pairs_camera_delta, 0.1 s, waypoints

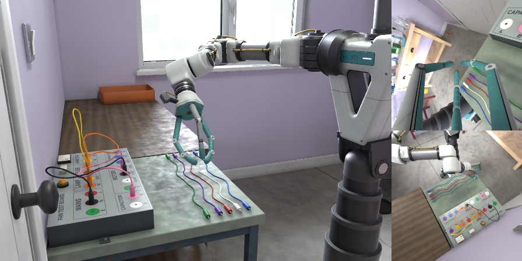R 13 71 870, 20 83 -52, -17 55 82, 21, tips 0 -16 200, 15 8 200, -15 8 200. Base. Camera 474, -1 -96 -29

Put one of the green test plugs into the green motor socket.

position x=+0 y=+51 z=+18 rotation rx=+0.1 ry=+0.0 rz=+0.1 grip=+1 thumb thumb_x=+0 thumb_y=+0 thumb_z=+0 index index_x=+0 index_y=+0 index_z=+0 middle middle_x=+0 middle_y=+0 middle_z=+0 | base forward=+0 left=-1 turn_left=+0.0
